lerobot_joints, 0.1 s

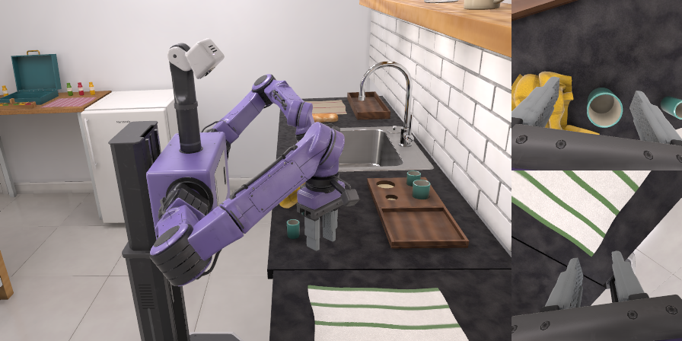R joints 140 78 72 108 -3 -155 -35, 399 -385 172, 0 0 -100, -71 -70 0, 40. L joints 131 39 75 120 -47 -87 -105, 431 57 115, 30 -15 -94, -48 -88 -1, 94. Torso joints 620. Base. Camera 341 -1221 680, -8 92 -38, 100 6 -5
{"right_j1.pos": 140.0, "right_j2.pos": 77.9, "right_j3.pos": 71.6, "right_j4.pos": 108.0, "right_j5.pos": -3.4, "right_j6.pos": -155.3, "right_j7.pos": -35.0, "right_grip.pos": 43, "left_j1.pos": 130.9, "left_j2.pos": 39.1, "left_j3.pos": 75.4, "left_j4.pos": 119.5, "left_j5.pos": -46.8, "left_j6.pos": -86.9, "left_j7.pos": -105.1, "left_grip.pos": 100, "t1.pos": 620.0, "forward.pos": 0.0, "left.pos": 0.0, "turn_left.pos": 0.0}

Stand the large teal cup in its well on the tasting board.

{"right_j1.pos": 139.8, "right_j2.pos": 77.8, "right_j3.pos": 71.6, "right_j4.pos": 107.8, "right_j5.pos": -3.6, "right_j6.pos": -155.2, "right_j7.pos": -35.1, "right_grip.pos": 43, "left_j1.pos": 132.8, "left_j2.pos": 39.3, "left_j3.pos": 76.1, "left_j4.pos": 124.1, "left_j5.pos": -43.9, "left_j6.pos": -86.8, "left_j7.pos": -103.3, "left_grip.pos": 100, "t1.pos": 619.9, "forward.pos": 0.0, "left.pos": 0.0, "turn_left.pos": 0.0}
